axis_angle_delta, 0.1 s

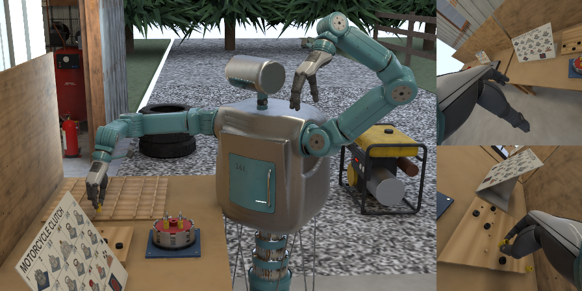R 587 -288 125, 0 -1 -100, 94 35 0, 4, tips 15 33 124, 16 59 125, 6 45 62. L 325 306 495, 0 0 -100, -100 0 0, 96, tips 15 12 123, 21 -106 124, 4 -106 125. Base. Camera 1563 1000 776, -75 -60 -28, -63 78 0

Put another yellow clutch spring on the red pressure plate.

right position: -3.3 4.6 0.9; rotation: 0.35 0.24 0.91 1.6; gripper: 0.0; thumb: 0.1 0.8 -0.2; index: 0.1 -0.7 -0.2; middle: 0.0 0.0 0.0
left position: 0.0 0.0 0.1
base: 0.0 0.0 0.0
